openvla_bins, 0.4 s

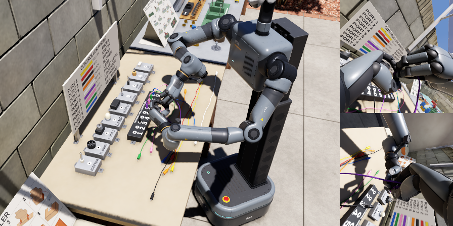R -29 -56 1746, -62 48 62, -22 65 -73, 4, tips 17 35 123, 24 56 124, 6 54 124, -13 42 57. L -43 -52 1767, 22 -67 71, 95 32 1, 1, tips 17 -33 107, 25 -55 109, 6 -45 64, -14 -43 56. Base. Camera 1361, 3 -75 -66

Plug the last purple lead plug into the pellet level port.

128 128 128 128 128 128 0 128 128 128 128 128 128 128 128 128 128 128 128 128 128 128 128 128 128 15 128 133 128 128 122 129 128 128 128 128 128 128 128 128 128
